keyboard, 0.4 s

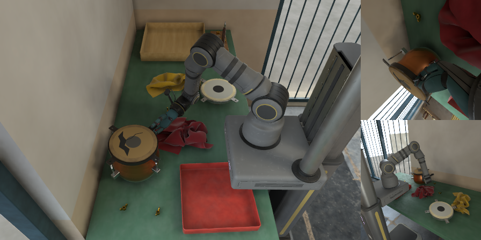R -111 785 708, -57 -39 -72, -30 92 -25, 0, tips 15 40 102, 19 51 104, 5 52 104. Base. Camera 945, 0 73 69, 100 0 0

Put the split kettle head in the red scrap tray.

> r21 l1 index 1 0 1
